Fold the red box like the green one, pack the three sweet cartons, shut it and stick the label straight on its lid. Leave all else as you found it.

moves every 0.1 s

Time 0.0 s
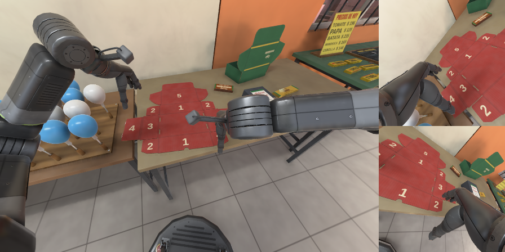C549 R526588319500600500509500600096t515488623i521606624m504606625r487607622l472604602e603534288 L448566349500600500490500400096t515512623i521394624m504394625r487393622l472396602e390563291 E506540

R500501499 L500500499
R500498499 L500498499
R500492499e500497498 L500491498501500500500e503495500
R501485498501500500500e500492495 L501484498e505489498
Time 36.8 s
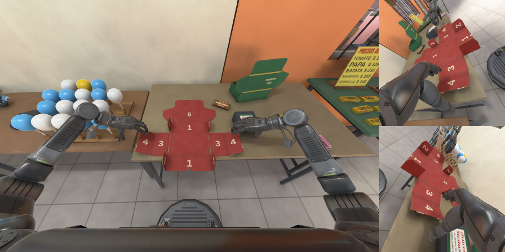C551 R571632346491598520403487522096t515489623i521604625m504605626r487605621l472603603e615604262 L431632344509600503404509473096t515511623i521396625m504395625r488395622l472399604e383594266 E500550

R502503499501499504500t500501500i500499500m500500499r500499500l500501500 L498503499503501497500t500495501i500501500m500501500r500501500l500501501
R503504499502498504500t500503501i500498501m500501500r500497500l500498501 L497503499504501495500t500497501i500503501r500503500
R503504500503498504500t500508502i500495501m500498500r500494500l501495503 L497503500504501495500t500493502i500504501m500502500r500506500l500501501
R503504500503499505500t500505501i500495500m500496500r500497500l500499500 L497504499504502495500t499496500i500505500m500503500r500502500
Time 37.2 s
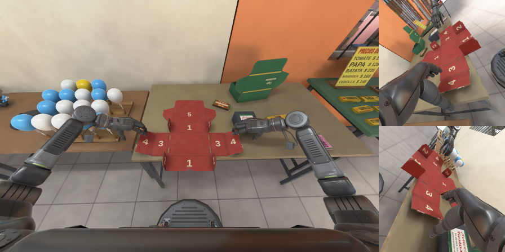C551 R572633346485596522404480519092t515495625i521600626m504604625r487600621l472600605e615605260 L430633344515599508405517475092t515506625i521400626m504397625r488400622l472400605e383595264 E500550

R504504499502499505500t500503500i500495500m500494500r500496500l500499501 L497504499504502495500i500504500m500505500r500504500l500503502
R503504499502498505500t500502499i501497499m500495500r500496500 L497504499504501495500t500499499i500503499m500505500r500504500l500502501
R503504499502498505500t500503500i501497500m500495500r500495500l500496502 L497504500504501496500t500497500i500504500m500505500l500502501
R504504499502498504500t500504500i500496500m500495500r500495500l501494503 L496504500504501496500t500495500i500505500m500505500r500504500l500503501
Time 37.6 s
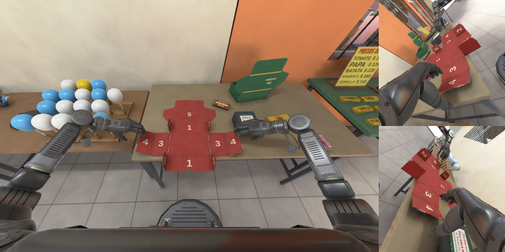C551 R573634346477594525405472516083t515498625i521595625m504597625r487595621l472598606e614606259 L429634344522597514405525479083t515502625i521405625m504403625r488404622l472404607e383596261 E500550

R503504500503498504500t500504500i500496500m500495500r500496500l501494503 L497504499504501495500i500505500m500505500r500505500l500504502
R503504500503499505500t500504500i500495500m500495500r500495500l500495502 L497504499504502495500t500496500i500505500m500505500
R503504499502499505500t500504500i500496500m500495500r500496500 L497504499505502495500t500496500i500504500m500505500r500505500l500503501
R503504499502498504500t500504500i500495500m500495500r500495500l500497501 L497504499504501495500t500496500i500504500m500505500r500505500l500504501
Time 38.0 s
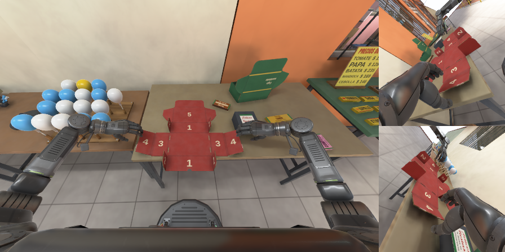C551 R574635346470591527407465513072t515503625i521589625m504591625r488590621l472592608e613608257 L428636344530593519407533483071t515496625i521411625m504409625r488410622l472409608e383598259 E500550

R503504500502498504500i500496500m500495500r500496500l500496501 L497504499504501495500t500496500i500504500m500505500r500505500l500504501
R503504500502498505500t500504500i500495500m500495500r500495500l500494501 L497504500504502496500t500496500i500505500m500505500r500505500l500504501
R503504499502498505500t500504500i500496500m500495500r500496500l500495501 L497505500504502496500t500496500i500504500m500505500r500505500l500504500e501502498
R503504499502498504500i500495500m500495500r500495500l500496500 L497505499504501495500t500496500i500505500m500505500r500505500l500505500
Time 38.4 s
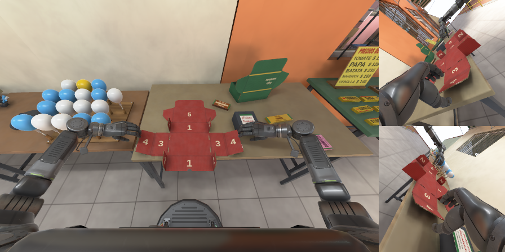C551 R575636346463588529410458509061t515508625i521583625m504585625r488584621l472586609e611609257 L427637344537590524409540487061t515492625i521417625m504416625r488416622l472415609e384600257 E500550

R503504499502498504500t500504500i500496500m500495500r500496500l500496500 L496504499504501495500t500496500i500504500m500505500r500504500l500504500
R504504500503499505500t500504500i500495500m500495500r500495500l500496500 L497504499504502495500t500496500i500505500m500505500r500505500l500504500
R504504500503499505500t500505500i500496500m500495500r500496500l500496500 L497504500504501495500t500496500i500504500m500505500r500504500l500504500
R503505499502498504500i500495500m500495500r500495500l500496500 L497504500504501495500t500496500i500505500m500505500r500505500l500505500
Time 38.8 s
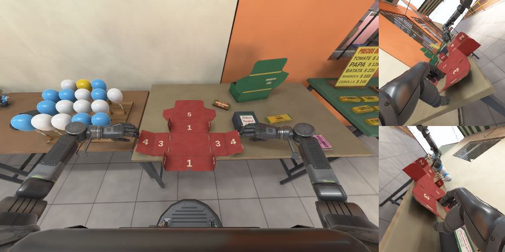C551 R576638346456584532413452505051t515512625i521578625m504578625r488578621l472580609e610610257 L426638344544585529413548491050t515487625i521422625m504422625r488422622l472420609e386602256 E500550

R503504500502498504500t500505500i500496500m500495500r500496500l500496500 L497504499504501496500t500496500i500504500m500505500r500504500l500504500
R503504500502498505500t500504500i500495500m500495500r500495500l500496500 L497505499504502496500t500496500i500505500m500505500r500505500l500504500
R503504499502498505500t500505500i500496500m500495500r500496500l500495500 L497505500504502495500t500496500i500504500m500505500r500504500l500504500
R503505500502498504500t500505500i500495500m500495500r500495500l500495500 L497504500504501495500t500495500i500505500m500505500r500505500l500505500
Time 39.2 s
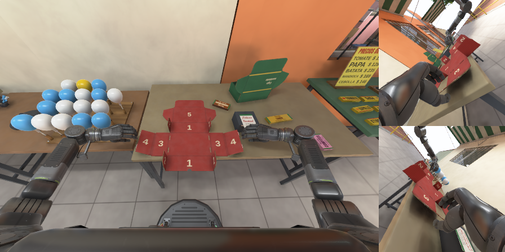C551 R578639346449580533416446501039t515518625i521572625m504572625r488573621l472574609e608611259 L424639344550580533416554497039t515482625i521428625m504428625r488427622l472425609e388604256 E500550

R503504500502498504500t500505500 L497504499504501495500t500495500
R502503500502499503500t500505500 Lt500495500
Rt500505499i500498500m500499500 L499502500501501499500i500502500m500501500
Rt501509498i500496499m500498499 Lt500492498i500504499m500502499
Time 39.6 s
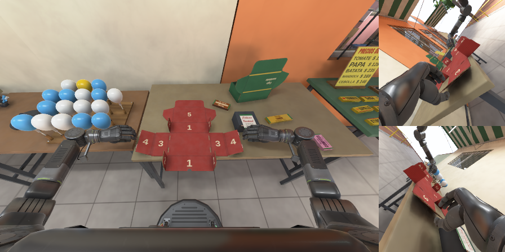C551 R578639346446577534418443499030t515524624i521568625m504569625r488570621l472572609e607612260 L424640344554577535418557500031t515477625i521431625m504431625r488430622l472428609e389606257 E500550

Rt500501500i500501500m499500500 Lt500499500i500499500m500499500
Ri500502500m500501500 L501501500i500498500m500499500
R495504500 L506503500t500502501
R488508500 L512507500
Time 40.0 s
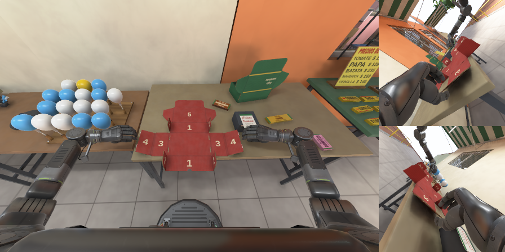C551 R577640346446577534418443499030t515524624i521569625m504570625r488570621l472572609e607612260 L426641344554577535418557500030t515476625i521430625m504431625r488430622l472428609e390606257 E500550

R483511499 L516510500
R482511499t500501500m500499500r500499500l500499500 L518511500t500499500m500501500r500501500l500501500
R483509500t500503499i500499500 L518509500t500496499i500501500
R484506500t500501500i500501500 L516506499t500499500i500499500m500500501
